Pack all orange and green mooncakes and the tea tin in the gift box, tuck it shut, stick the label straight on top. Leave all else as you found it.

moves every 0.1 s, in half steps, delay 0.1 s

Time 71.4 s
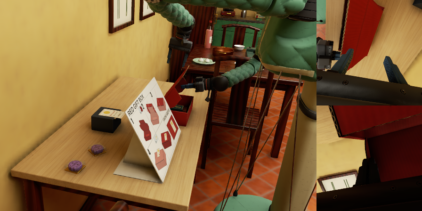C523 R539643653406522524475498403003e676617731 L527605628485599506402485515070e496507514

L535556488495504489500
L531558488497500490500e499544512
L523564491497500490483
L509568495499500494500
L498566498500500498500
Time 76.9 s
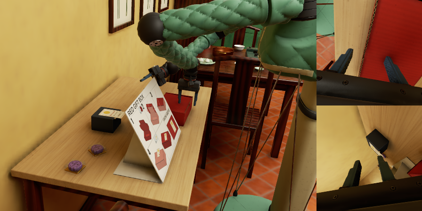C523 R485638635429532437549587489038e606576755 L546657623500600501403500526072e499544522

hold
hold
R498496482500500500503 L502490498
R494498462500498498500 L502476496498500500468
R486500435 L499454488
R482506410498496498500 L497438476e491454475
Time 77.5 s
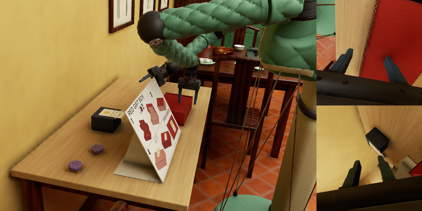C523 R484638630430532437549586489041e603576753 L546654622500600500403500526072e498543521

R477514392496494498500 L493432457e493446453
R475522390498494498500 L491438437e499450436
R473526390498494498500 L487448419e504454415
R469530393496496496500 L485460409e511460402
R468536401496496496500 L483470405500502502500e516464397
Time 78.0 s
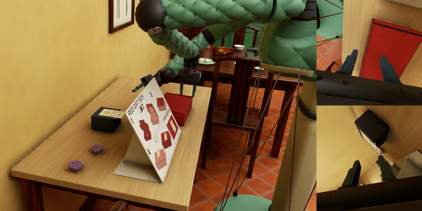C523 R477643603433531432551585489041e586583737 L543639608499600500403499526041e498530507

R469532409496496498500 L481478404e522466397
R478526434498496498500 L481486408e525468402
R487516455 L482488416
R494508481 L487494439
L492496463
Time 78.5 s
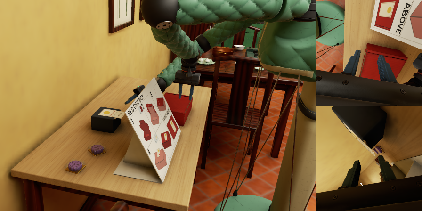C523 R470651584436531429553584488041e577593720 L538635584499600501404499527040e504521480

L498496484
hold
hold
hold
hold
